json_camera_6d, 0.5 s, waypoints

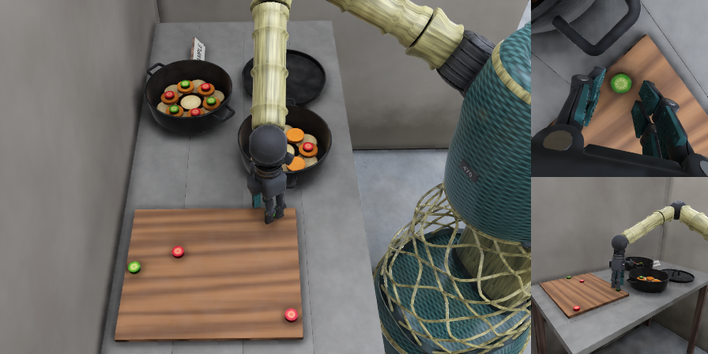R 6 74 1405, 0 63 77, 52 66 -54, 48. Base. Camera 1993, 0 -63 -78
{"arm": {"position": [0.006, 0.074, 1.405], "rotation": [0.856, -0.402, 0.327, 0.518, 0.662, -0.541], "gripper": 0.048}, "base": [0.000, 0.000, 0.000]}

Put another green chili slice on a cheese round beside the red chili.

{"arm": {"position": [0.006, 0.086, 1.419], "rotation": [0.855, -0.401, 0.327, 0.518, 0.663, -0.541], "gripper": 0.048}, "base": [0.000, 0.000, 0.000]}
